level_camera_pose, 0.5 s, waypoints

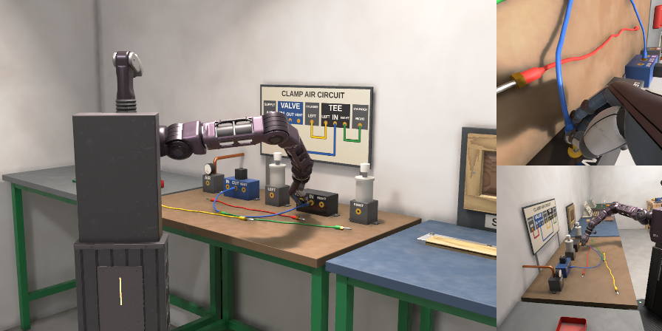R 212 498 2170, 56 76 34, -76 30 58, 3, tips 14 31 103, 23 47 107, 5 47 107, -8 36 47, -18 35 43. Base. Camera 549, 0 16 99, 100 0 0
R553624792556576534424530558003t500500500i500500500m500500500r500500500l500500500 B500500500

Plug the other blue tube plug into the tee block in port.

R557625796557575534425530560000t508547460i488468480m497469477r500500499
